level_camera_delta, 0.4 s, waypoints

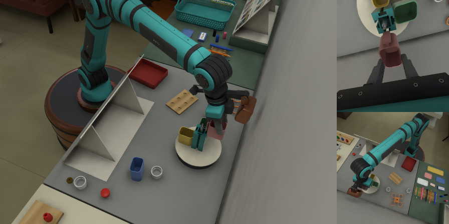R 200 728 534, 27 95 -12, 40 0 91, 40. Base. Camera 932, 2 78 63, 100 -3 0

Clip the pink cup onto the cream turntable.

R501507500501500500490 B500500500
